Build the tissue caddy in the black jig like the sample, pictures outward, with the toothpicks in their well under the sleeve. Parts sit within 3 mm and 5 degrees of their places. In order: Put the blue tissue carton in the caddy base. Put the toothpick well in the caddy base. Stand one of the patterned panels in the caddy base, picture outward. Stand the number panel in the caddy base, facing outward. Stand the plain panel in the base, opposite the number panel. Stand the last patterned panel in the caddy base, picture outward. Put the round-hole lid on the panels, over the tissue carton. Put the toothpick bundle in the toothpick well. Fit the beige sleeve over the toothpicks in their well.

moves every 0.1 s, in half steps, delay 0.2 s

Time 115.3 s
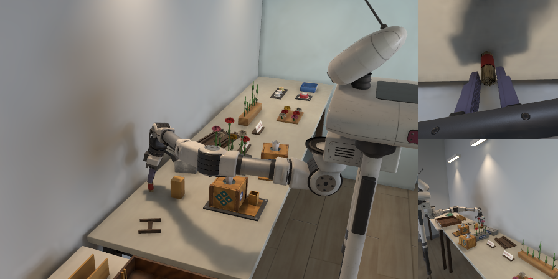C524 R444722644479598503487500401024e506659566

R500500500500500500497
hold
R500500500500500500497
R500500500500500500497
R500500500500500500497
R500500500500500500497
R500500500500500500497
R500500500500500500497
R500498500500500500497
R502478500500500500497
R504450500500500500497
R514416496500496500497
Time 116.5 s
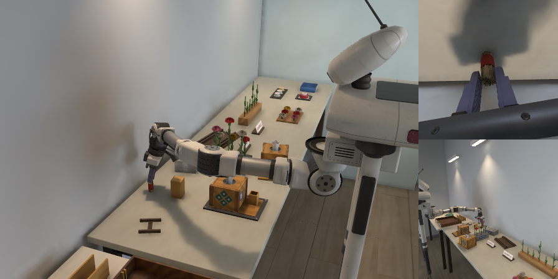C524 R444722644479598503487500401021e506659566

R528396492500494500497
R558394486500488500500
R584408480500482498500e502448450
R608434476500476496500
R620456473500474496500
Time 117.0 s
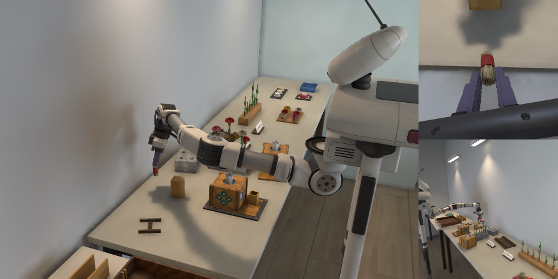C524 R452700642478598501493500400021e506648562

R628472471500472498500
R632476469500472498500
R632478471500472496500
R632478471500472496500
R632480471500470498500
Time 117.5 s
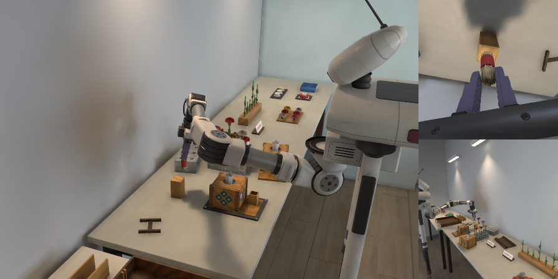C524 R483690635479598497516501401021e508638548

R634478471498470498500
R634478471500472498500
R634480471500472498500
R634486471500472498500
R632498471498472498500e500498524
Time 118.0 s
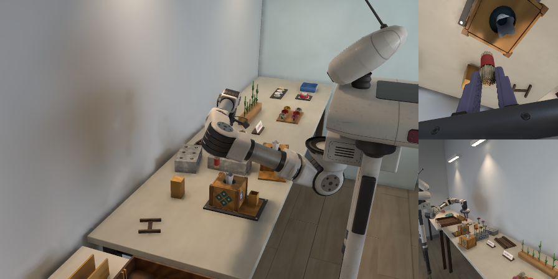C524 R515684627480598492540501408021e511629543

R624528473498472500500e490518534
R610560476500476500500
R580588484500482500500
R550598490500490498497
R524584496500494498497
